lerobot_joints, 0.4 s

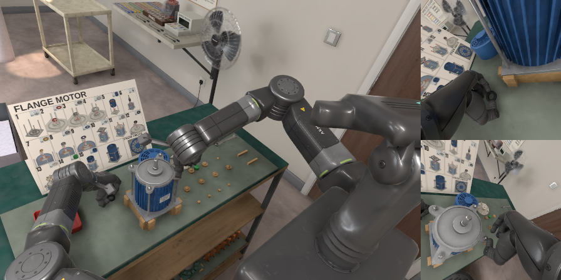R joints 107 14 -101 107 77 -106 135, 430 -52 1065, 0 0 -100, 69 -72 0, 6, tips 18 32 106, 18 62 108, 6 44 74, -10 40 66, -22 39 60. L joints 69 25 -80 56 101 -52 -39, 587 100 869, -9 -5 -99, -50 87 0, 13, tips 18 -27 106, 18 -65 108, 6 -45 63, -10 -42 56, -22 -42 51. Torso joints 347. Base. Camera -4 337 1664, 52 -59 -62, -64 -75 17
{"right_j1.pos": 106.7, "right_j2.pos": 14.2, "right_j3.pos": -101.3, "right_j4.pos": 106.7, "right_j5.pos": 77.3, "right_j6.pos": -105.6, "right_j7.pos": 134.8, "right_grip.pos": 6, "right_thumb_x.pos": 17.7, "right_thumb_y.pos": 32.0, "right_thumb_z.pos": 106.3, "right_index_x.pos": 17.9, "right_index_y.pos": 61.9, "right_index_z.pos": 107.5, "right_middle_x.pos": 6.2, "right_middle_y.pos": 43.5, "right_middle_z.pos": 74.4, "right_ring_x.pos": -9.9, "right_ring_y.pos": 40.1, "right_ring_z.pos": 66.3, "right_little_x.pos": -21.5, "right_little_y.pos": 39.1, "right_little_z.pos": 59.8, "left_j1.pos": 69.3, "left_j2.pos": 24.8, "left_j3.pos": -79.9, "left_j4.pos": 55.9, "left_j5.pos": 101.0, "left_j6.pos": -52.0, "left_j7.pos": -38.9, "left_grip.pos": 13, "left_thumb_x.pos": 17.6, "left_thumb_y.pos": -27.5, "left_thumb_z.pos": 106.4, "left_index_x.pos": 17.8, "left_index_y.pos": -65.2, "left_index_z.pos": 108.0, "left_middle_x.pos": 6.3, "left_middle_y.pos": -45.0, "left_middle_z.pos": 62.9, "left_ring_x.pos": -9.6, "left_ring_y.pos": -42.1, "left_ring_z.pos": 55.9, "left_little_x.pos": -21.8, "left_little_y.pos": -41.8, "left_little_z.pos": 50.7, "t1.pos": 347.5, "forward.pos": 0.0, "left.pos": 0.0, "turn_left.pos": 0.0}

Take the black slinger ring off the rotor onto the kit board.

{"right_j1.pos": 106.6, "right_j2.pos": 14.4, "right_j3.pos": -101.4, "right_j4.pos": 106.8, "right_j5.pos": 77.2, "right_j6.pos": -105.6, "right_j7.pos": 134.8, "right_grip.pos": 5, "right_thumb_x.pos": 17.7, "right_thumb_y.pos": 31.9, "right_thumb_z.pos": 106.3, "right_index_x.pos": 17.6, "right_index_y.pos": 62.0, "right_index_z.pos": 107.6, "right_middle_x.pos": 6.1, "right_middle_y.pos": 43.7, "right_middle_z.pos": 74.9, "right_ring_x.pos": -9.3, "right_ring_y.pos": 40.1, "right_ring_z.pos": 65.7, "right_little_x.pos": -21.1, "right_little_y.pos": 38.9, "right_little_z.pos": 60.2, "left_j1.pos": 69.2, "left_j2.pos": 24.9, "left_j3.pos": -79.8, "left_j4.pos": 56.0, "left_j5.pos": 101.0, "left_j6.pos": -52.0, "left_j7.pos": -38.9, "left_grip.pos": 12, "left_thumb_x.pos": 17.6, "left_thumb_y.pos": -26.5, "left_thumb_z.pos": 106.4, "left_index_x.pos": 17.8, "left_index_y.pos": -64.2, "left_index_z.pos": 108.0, "left_middle_x.pos": 6.3, "left_middle_y.pos": -45.0, "left_middle_z.pos": 62.8, "left_ring_x.pos": -9.7, "left_ring_y.pos": -42.3, "left_ring_z.pos": 55.8, "left_little_x.pos": -21.4, "left_little_y.pos": -41.5, "left_little_z.pos": 51.2, "t1.pos": 347.4, "forward.pos": 0.1, "left.pos": 0.0, "turn_left.pos": 0.0}
